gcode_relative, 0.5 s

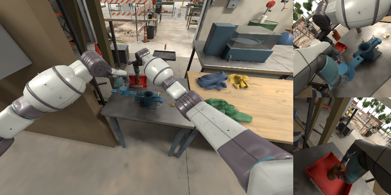R 1018 -102 103, 7 1 -100, 99 11 7, 13, tips 21 35 153, 23 82 155, 9 55 85. L 738 24 184, -1 -1 -100, -81 59 0, 36, tips 21 -29 153, 34 -87 155, 8 -85 155. Base. Head -12 45. Camera 205 -17 623, 69 -15 -71, -21 -98 0

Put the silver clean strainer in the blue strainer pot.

T1 G91 G1 X-10.7 Y-25.2 Z32.2 A0.0 B0.0 C0.0 S19.2
T1 M100 (thumb) -0.2 -3.8 0.5
T1 M100 (index) -0.9 3.6 0.0
T1 M100 (middle) 0.0 -0.2 4.1
T2 G91 G1 X0.0 Y0.0 Z0.0 A0.0 B0.0 C0.0 S21.6
